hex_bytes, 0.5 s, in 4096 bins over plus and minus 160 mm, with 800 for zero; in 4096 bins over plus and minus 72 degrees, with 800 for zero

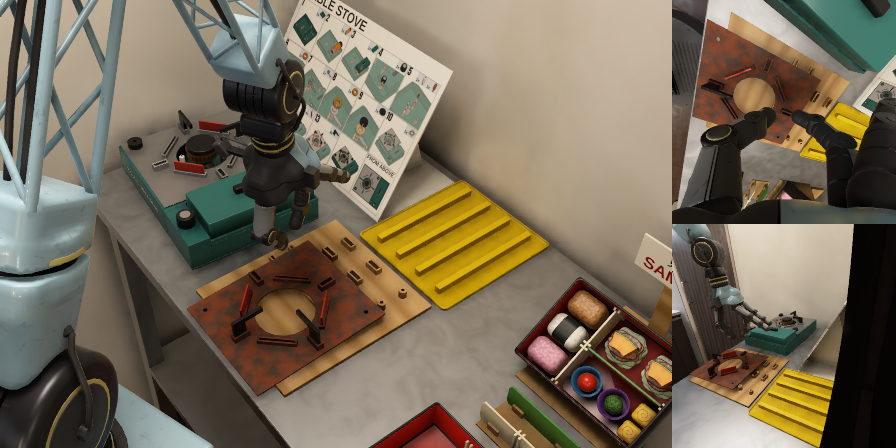R -70 823 885, 7 99 11, 49 -13 86, 20, tips 0 -23 176, 30 121 160, 0 21 178, -30 125 157. Camera 969, 0 68 74, 100 -1 0

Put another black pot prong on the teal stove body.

3F847484A7F87BEA53DE08008008008007F380C800800800800800800
